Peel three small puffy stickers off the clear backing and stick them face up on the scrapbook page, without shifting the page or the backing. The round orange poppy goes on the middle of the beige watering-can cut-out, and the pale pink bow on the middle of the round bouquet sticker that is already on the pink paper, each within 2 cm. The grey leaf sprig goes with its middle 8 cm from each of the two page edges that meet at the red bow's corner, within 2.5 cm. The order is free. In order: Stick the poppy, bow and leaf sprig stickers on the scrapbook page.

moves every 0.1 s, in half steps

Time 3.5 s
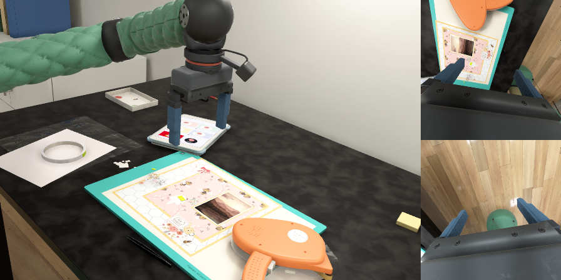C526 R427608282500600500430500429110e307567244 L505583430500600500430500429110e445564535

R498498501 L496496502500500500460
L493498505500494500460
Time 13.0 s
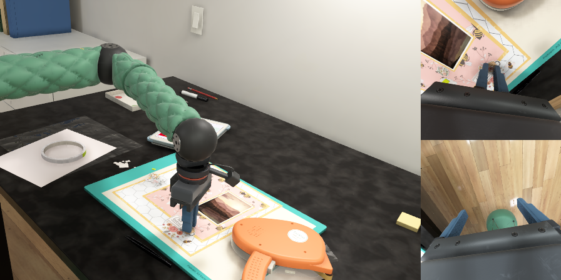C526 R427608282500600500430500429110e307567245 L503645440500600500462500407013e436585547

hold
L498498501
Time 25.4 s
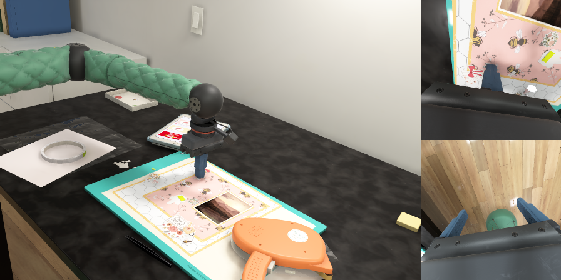C526 R427608282500600500430500429110e307567244 L508646497500600500427500431000e405593571

hold
hold
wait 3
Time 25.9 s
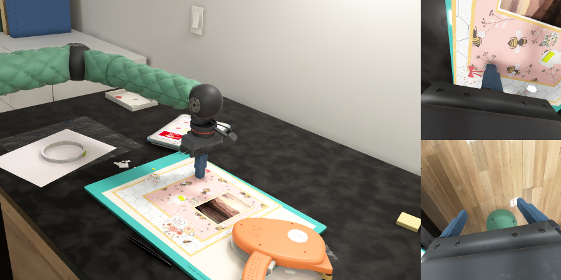C526 R427608282500600500430500429110e307567244 L508646497500600500427500431000e405593571

L496490500
L490480497499500498522
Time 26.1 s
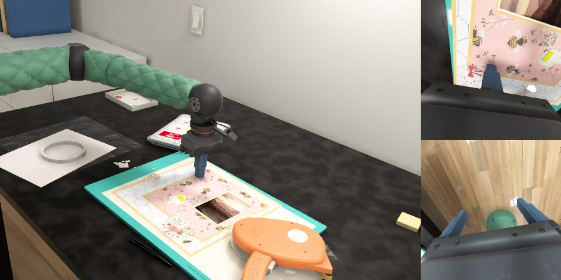C526 R427608282500600500430500429110e307567244 L507645497500600500427500431000e405593571

L474472489e498504501
L456470481e493510503
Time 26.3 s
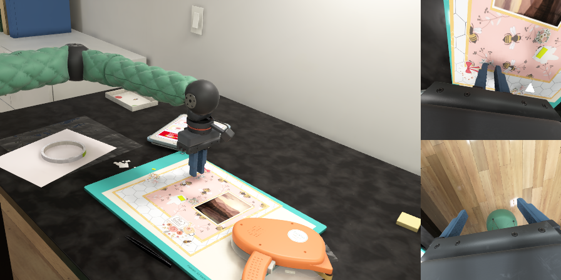C526 R427608283500600500430500429110e307567244 L504643496500600500427500431022e403593572

L436474476
L423480471
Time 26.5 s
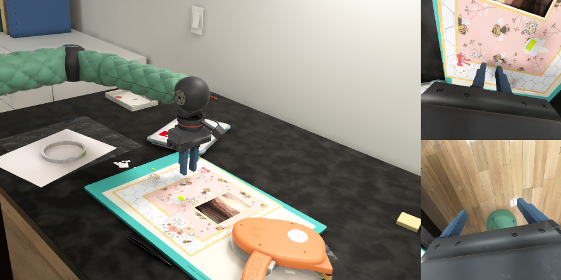C526 R427608282500600500430500429110e307567244 L500641494501600500427500431022e401595573

L418488469e477506512
L424496468e480504510
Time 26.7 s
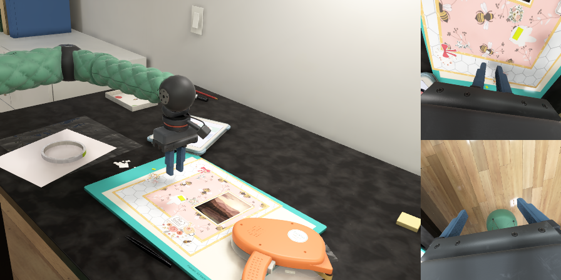C526 R427608282500600500430500429110e307567244 L491640490501600500427501431022e397595575

L437504474e489504505
L450508479
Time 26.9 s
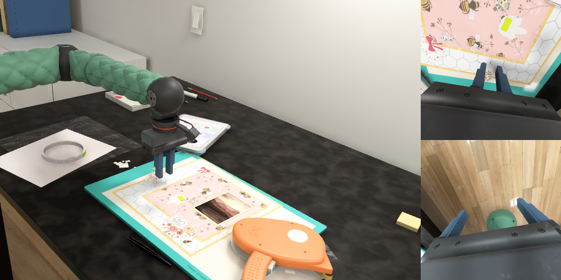C526 R427608282500600500430500429110e307567244 L483641487501600500427501431022e395596576

L467510488
L482510494
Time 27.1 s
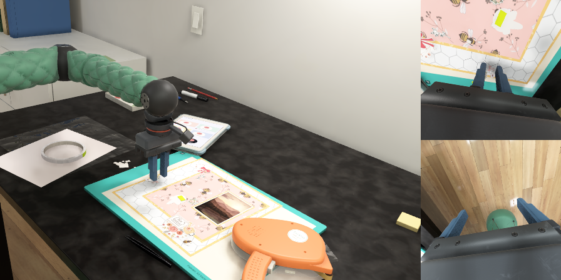C526 R427608282500600500430500429110e307567245 L481642486501600500427500431022e393596577

L492506497
L496500500
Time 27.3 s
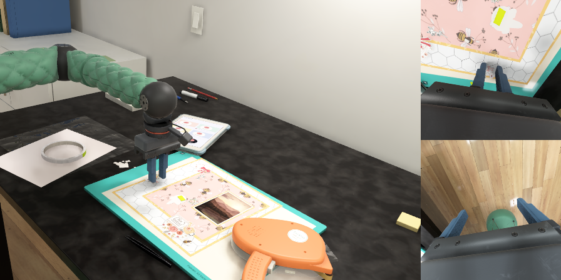C526 R427608283500600500430500429110e307567245 L480643485500600500427500431022e393596577

hold
hold
L497504499500502500500
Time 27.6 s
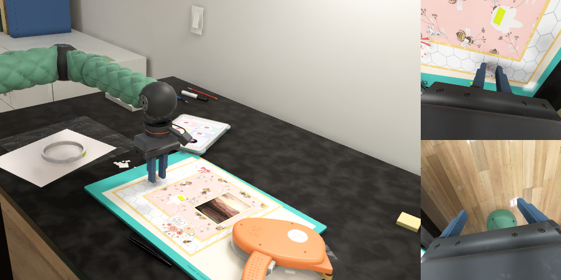C526 R427608282500600500430500429110e307567245 L480643486500600500427500431022e393596577

L497510499
L497510499
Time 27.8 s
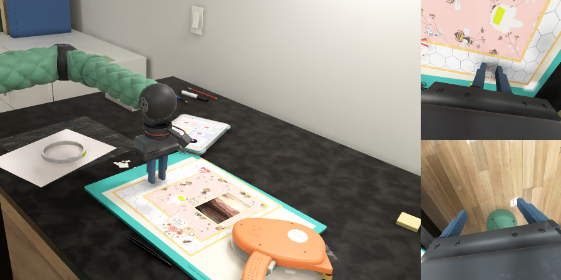C526 R427608282500600500430500429110e307567245 L480644485500600500427500432022e393596577

L499508498
L498504501
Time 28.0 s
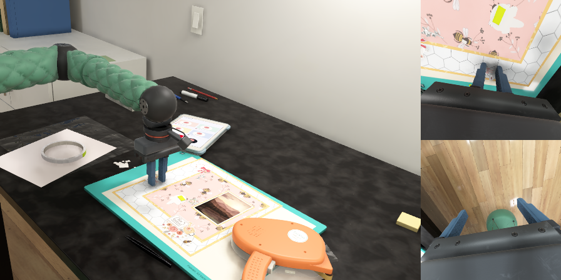C526 R427608282500600500430500429110e307567245 L480646485500600500427500432022e393596577

L498502501
L498500501
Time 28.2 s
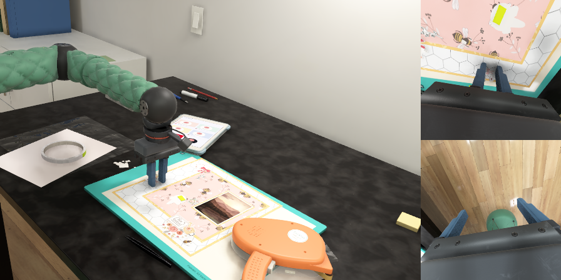C526 R427608282500600500430500429110e307567245 L480646485500600500427500432022e393595577

hold
hold
L498498501500500500495
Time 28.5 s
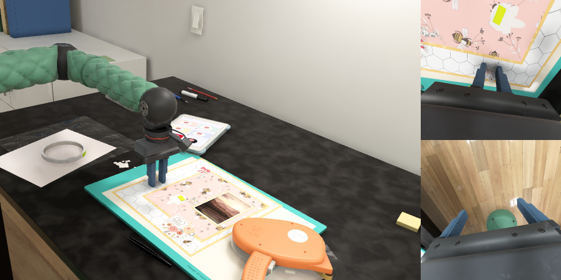C526 R427608282500600500430500429110e307567245 L480646485500600500427500432022e393595577

hold
hold
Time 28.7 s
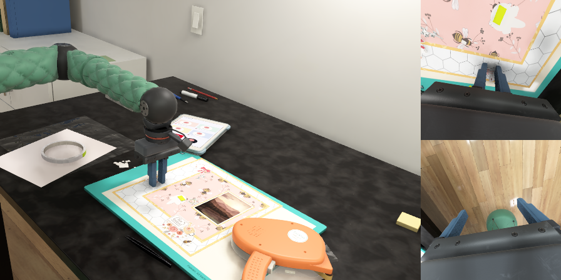C526 R427608282500600500430500429110e307567245 L480646485500600500427500432018e393595577

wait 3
L497496499
L497492499
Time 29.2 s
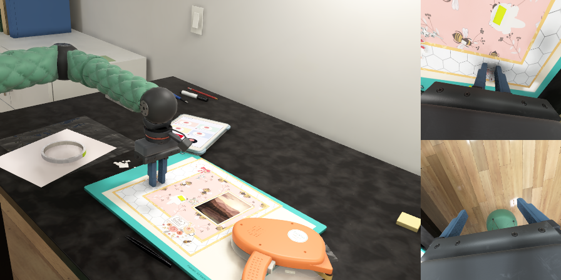C526 R427608282500600500430500429110e307567245 L480646485500600500427500432018e393595577

L497490499
L498488501e512504493
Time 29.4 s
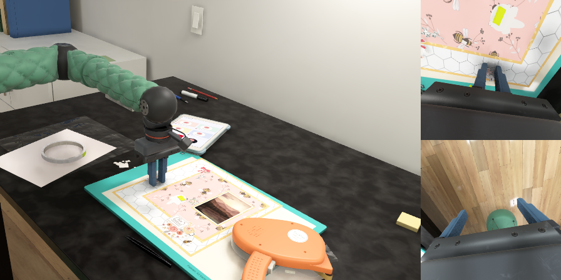C526 R427608282500600500430500429110e307567245 L480645485500600500427500432018e393595577

L498488501
L498486501
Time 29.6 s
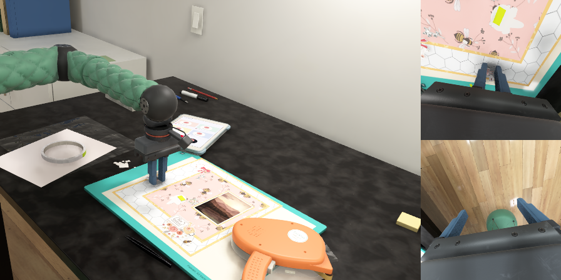C526 R427608282500600500430500429110e307567245 L480644485500600500427500432018e393596577

hold
hold
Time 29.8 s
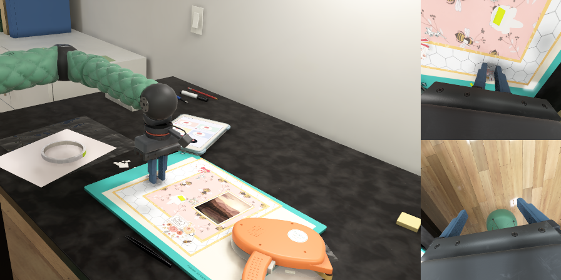C526 R427608282500600500430500429110e307567245 L480644485500600500427500432018e393596577

L497496499
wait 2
L496502502
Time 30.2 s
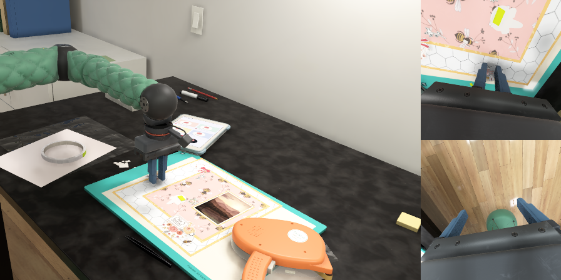C526 R427608282500600500430500429110e307567245 L480644485500600500427500432018e393596577

L496508502
L497510499
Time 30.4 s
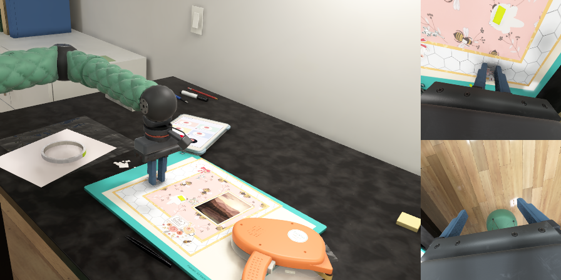C526 R427608282500600500430500429110e307567245 L480645485500600500427500432018e393596577

L497506499
L498502501
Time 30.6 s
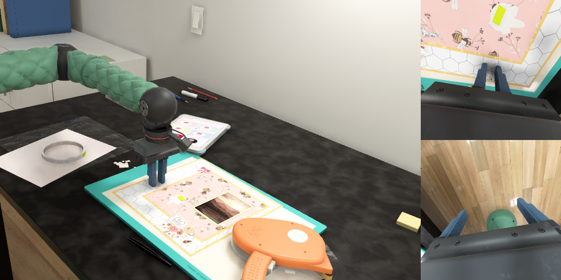C526 R427608282500600500430500429110e307567245 L480646485500600500427500432018e393596577

hold
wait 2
L497496499497500503500
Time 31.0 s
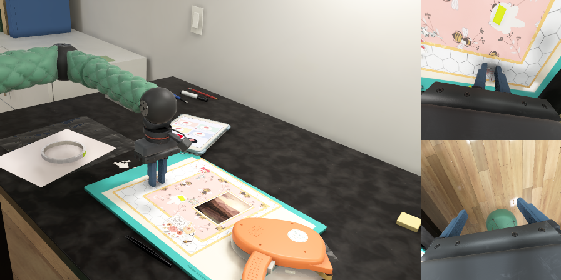C526 R427608282500600500430500429110e307567245 L480646485500600500427500432018e393596577

L497496499494500507500
L498496501492500507500
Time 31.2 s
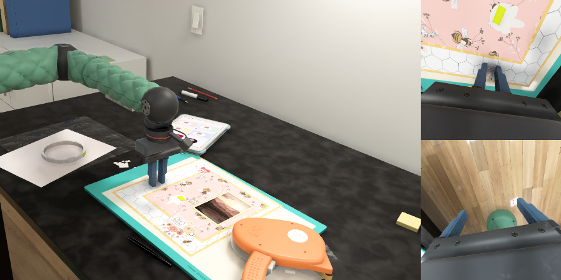C526 R427608282500600500430500429110e307567245 L480646485498600498427498432018e393596577

L498496501492500507500
L498494501494500507500
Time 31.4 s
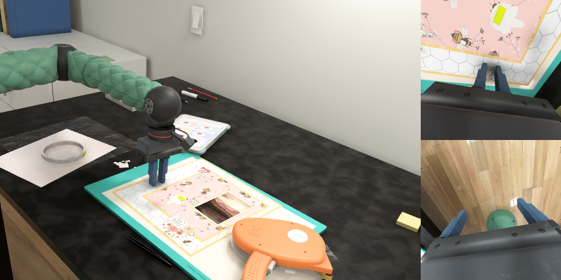C526 R427608282500600500430500429110e307567245 L480646485496600496427494432018e393596577

L497494499
L497492499503500497500e512504493
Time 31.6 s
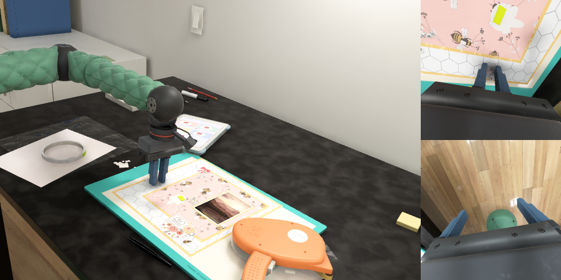C526 R427608282500600500430500429110e307567245 L480646485493600494427491432018e393596577

L497488499508500493500
L496486502507500491500
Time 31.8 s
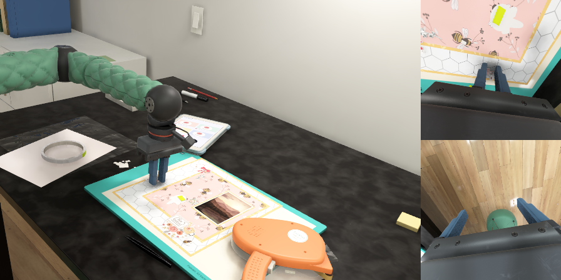C526 R427608282500600500430500429110e307567244 L480645485496600496427494432018e393597577

L498488501507500491500
hold
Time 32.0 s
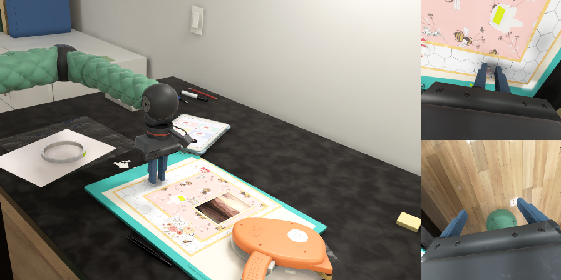C526 R427608282500600500430500429110e307567244 L480644486499600499427499432018e393596577

L497494499
hold
hold
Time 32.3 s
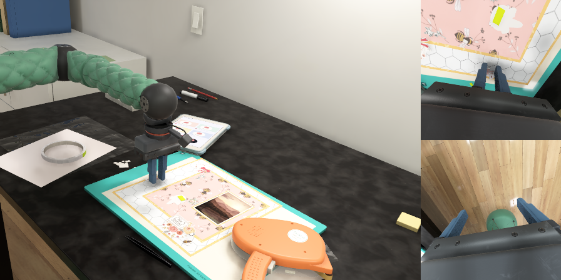C526 R427608282500600500430500429110e307567245 L480644485500600499427499432018e393596577

L503492497
L511486489
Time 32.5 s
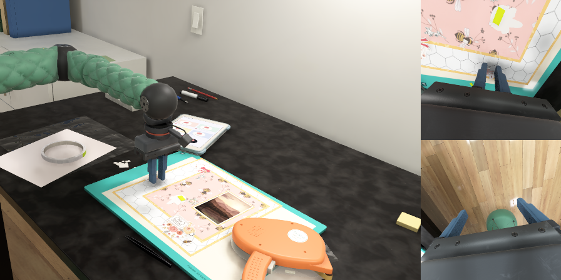C526 R427608283500600500430500429110e307567244 L480643485500600499427499432018e393596577

L526484479
L539486469
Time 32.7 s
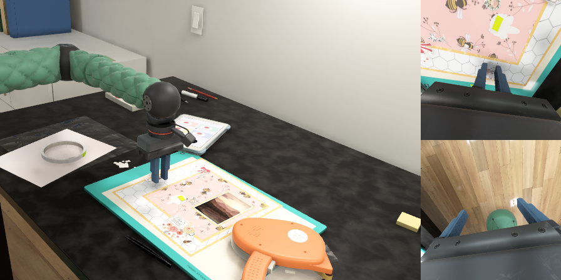C526 R427608282500600500430500429110e307567244 L483642483500600499427499432018e396595575

L556488458502500499500e577486460
L569492448e591484448
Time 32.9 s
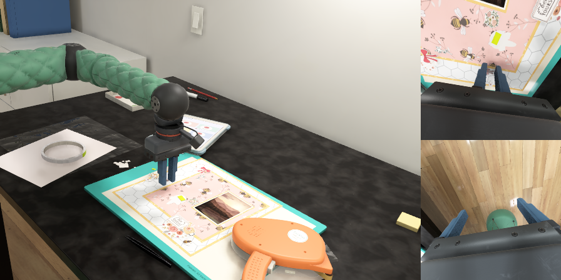C526 R427608282500600500430500429110e307567245 L489641479500600500427500432018e403594572

L569496446e586480447
L564500450e576482449
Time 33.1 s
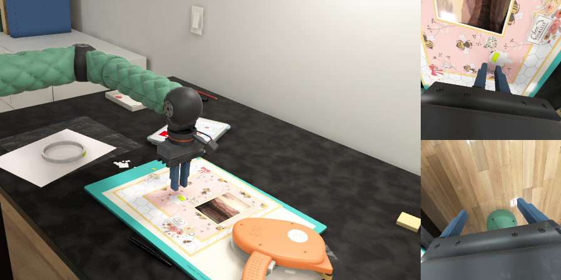C526 R427608282500600500430500429110e307567245 L497641473499600500427500432018e412592567

L551504460
L538506471
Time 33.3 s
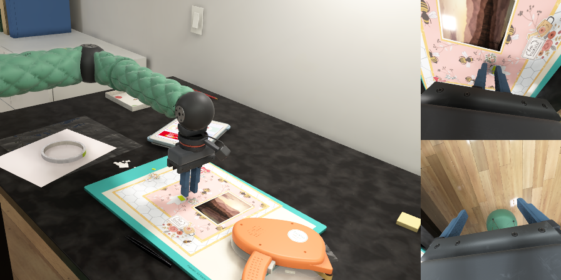C526 R427608282500600500430500429110e307567244 L503642469500600500427500432018e418590563

R496498502 L521510483
L511508491
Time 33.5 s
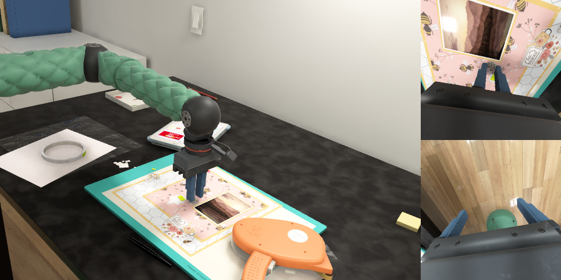C526 R427608282500600500430500429110e307567244 L506643467500600500427500432018e421589561

hold
hold
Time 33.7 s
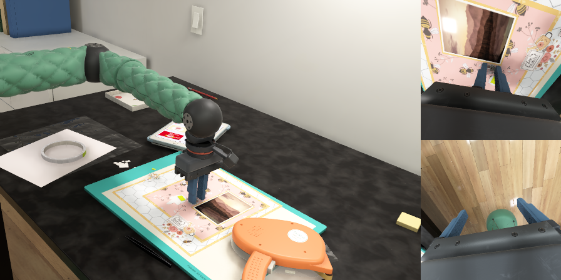C526 R427608283500600500430500429110e307567244 L506644466500600500427500432018e421589560

hold
L497496499
hold
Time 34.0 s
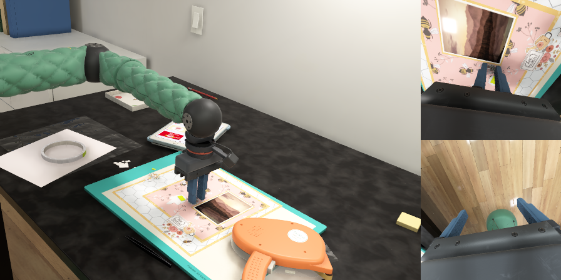C526 R427608283500600500430500429110e307567244 L506644466500600500427500432018e421589560

R497496499 L497500499
L497504499
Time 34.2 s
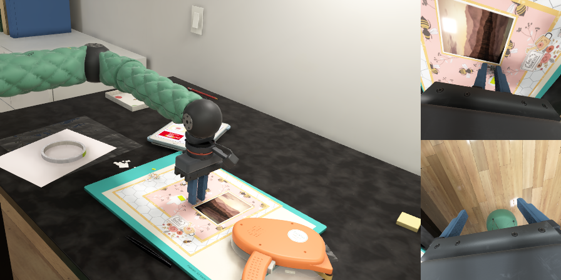C526 R427608282500600500430500429110e307567244 L506645466500600500427500432018e421589560

L497504499
R496498502 L498502501
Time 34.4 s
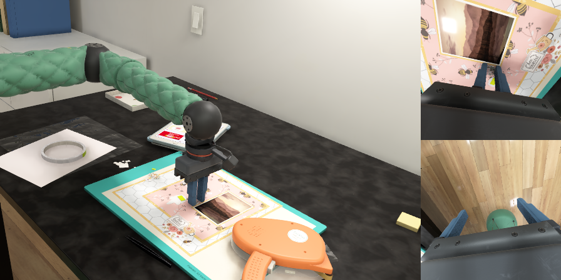C526 R427608282500600500430500429110e307567244 L506646466500600500427500432018e422589560

hold
L498498501500500500504
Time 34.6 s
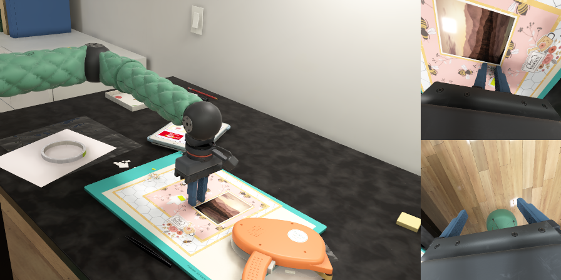C526 R427608283500600500430500429110e307567244 L506646466500600500427500432018e421589560

L497496499
hold
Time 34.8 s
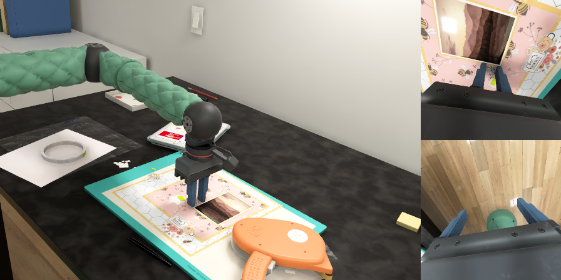C526 R427608283500600500430500429110e307567244 L506646466500600500427500432022e422589560

hold
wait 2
L496490502
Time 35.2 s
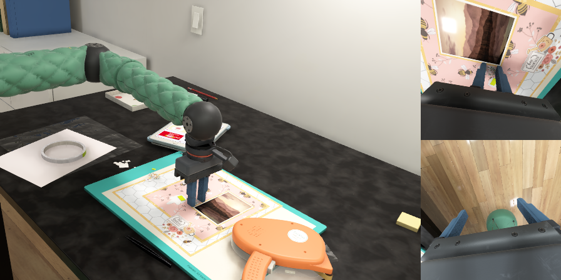C526 R427608283500600500430500429110e307567244 L506646466500600500427500432022e422589560

L496486502
L493488505
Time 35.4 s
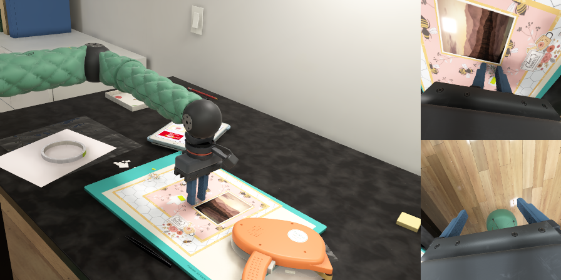C526 R427608283500600500430500429110e307567244 L506644466500600500427500432022e421589560

L489494509
L490496508
